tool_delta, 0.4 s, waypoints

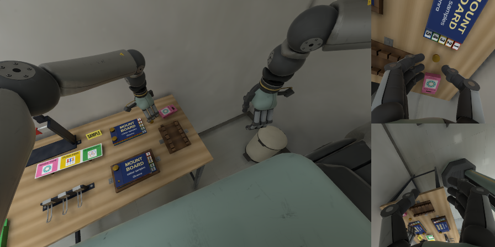R 244 427 325, 0 100 0, 20 0 -98, 60, tips 0 -39 145, 23 38 146, 0 38 146, -23 38 146. L -193 574 454, 0 100 0, -70 1 72, 35, tips 0 27 145, 23 -26 147, 0 -26 147, -23 -26 146. Base. Head -22 55. Camera 655, 0 82 57, 100 0 0

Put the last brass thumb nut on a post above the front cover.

R500501500500500500501t500500500i500500500m500500500r500501500 L499502520499500500501t500500500i500500500m500501500r500500500 B500500500
